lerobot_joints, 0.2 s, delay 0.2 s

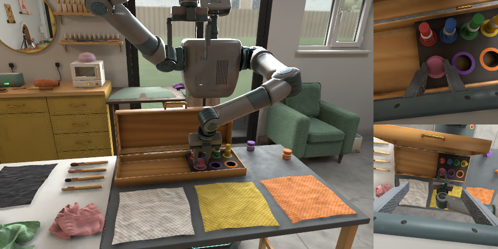R joints 136 41 -93 118 -47 97 -101, 405 -180 511, 0 0 -100, 0 100 0, 128. L joints 85 -2 -111 85 -67 71 -100, 433 -125 57, -42 -1 -91, -1 100 0, 39. Torso joints 746. Base. Camera 1376 -341 600, -92 15 -36, 16 99 1
{"right_j1.pos": 135.7, "right_j2.pos": 41.3, "right_j3.pos": -93.2, "right_j4.pos": 118.0, "right_j5.pos": -46.9, "right_j6.pos": 97.5, "right_j7.pos": -101.3, "right_grip.pos": 100, "left_j1.pos": 85.5, "left_j2.pos": -2.4, "left_j3.pos": -110.7, "left_j4.pos": 84.6, "left_j5.pos": -66.7, "left_j6.pos": 71.4, "left_j7.pos": -99.9, "left_grip.pos": 30, "t1.pos": 745.6, "forward.pos": 0.0, "left.pos": 0.0, "turn_left.pos": 0.0}

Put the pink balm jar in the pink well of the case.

{"right_j1.pos": 135.7, "right_j2.pos": 41.3, "right_j3.pos": -93.2, "right_j4.pos": 117.9, "right_j5.pos": -46.9, "right_j6.pos": 97.5, "right_j7.pos": -101.4, "right_grip.pos": 100, "left_j1.pos": 85.0, "left_j2.pos": -2.4, "left_j3.pos": -110.9, "left_j4.pos": 84.2, "left_j5.pos": -67.1, "left_j6.pos": 71.2, "left_j7.pos": -100.1, "left_grip.pos": 24, "t1.pos": 745.5, "forward.pos": 0.1, "left.pos": 0.0, "turn_left.pos": 0.0}
